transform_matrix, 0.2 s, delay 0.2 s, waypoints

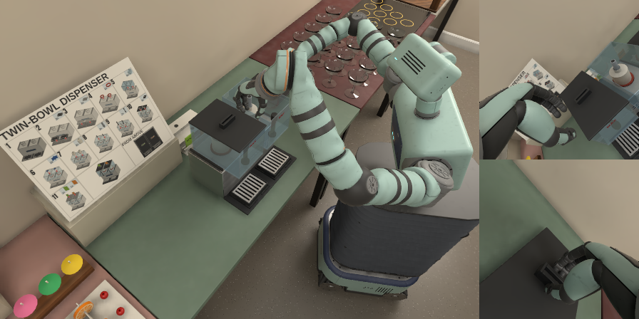R 594 -391 827, 0 0 -100, 87 -49 0, 13, tips 13 26 104, 20 51 105, 6 51 105. L 603 199 1223, 0 0 -100, -86 50 0, 26, tips 13 -20 105, 20 -58 105, 5 -59 105. Base. Camera 544 815 1807, 9 -62 -78, -99 -15 1
right matrix: 0.486 0.874 0.002 0.594 0.874 -0.486 -0.001 -0.391 0.000 0.002 -1.000 0.827; gripper: 0.013; thumb: 0.013 0.026 0.104; index: 0.020 0.051 0.105; middle: 0.006 0.051 0.105
left matrix: -0.502 -0.865 0.003 0.603 -0.865 0.502 -0.003 0.199 0.001 -0.004 -1.000 1.223; gripper: 0.026; thumb: 0.013 -0.020 0.105; index: 0.020 -0.058 0.105; middle: 0.005 -0.059 0.105
base: 0.000 0.000 0.000

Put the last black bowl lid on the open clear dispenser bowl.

right matrix: 0.484 0.875 -0.003 0.594 0.875 -0.484 -0.002 -0.391 -0.003 -0.002 -1.000 0.826; gripper: 0.000; thumb: 0.014 0.042 0.099; index: 0.019 0.042 0.102; middle: 0.005 0.045 0.102
left matrix: -0.502 -0.865 0.002 0.603 -0.865 0.502 0.005 0.200 -0.005 0.000 -1.000 1.223; thumb: 0.012 -0.020 0.105; middle: 0.006 -0.059 0.106
base: 0.000 0.000 -0.001
